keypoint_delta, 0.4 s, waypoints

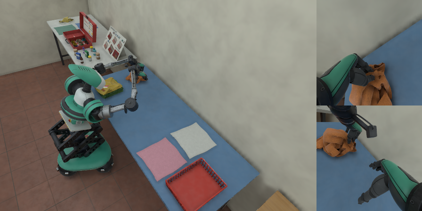R -87 1206 1547, 0 100 -1, 66 1 75, 96, tips 15 -12 123, 21 105 124, 4 106 125, -13 107 122, -28 103 103. L -90 1272 1777, 3 100 3, -78 5 -63, 3, tips 15 -34 126, 21 -52 126, 3 -52 126, -13 -49 122, -28 -49 109. Base. Camera 1395, 5 70 71, 100 -7 0

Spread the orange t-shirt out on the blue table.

R500500500t500500500i500501500m500500499r500501500l500502499 L483454482523499518516495512t506456476i497525488m502513493r500501499l500500500 B500500500
